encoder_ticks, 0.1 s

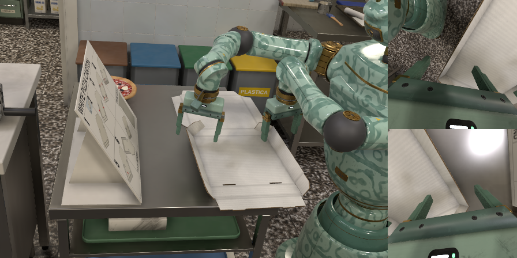R joints 112 28 -93 80 -123 110 -44, 612 -157 912, 7 -3 -100, 87 -48 7, 101. L joints 109 -4 -86 101 -118 109 -17, 361 -101 911, -6 -4 -100, 100 5 -6, 101. Torso joints 202. Base. Camera 1110 814 1578, -38 -77 -51, -92 39 10
3318,2363,987,2960,644,3295,1545,101,3286,2006,1068,3200,708,3289,1859,101,202,0,0,2048

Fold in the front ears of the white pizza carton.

3324,2256,970,2864,663,3285,1281,105,3329,2091,1026,3275,749,3277,1574,101,202,0,0,2048
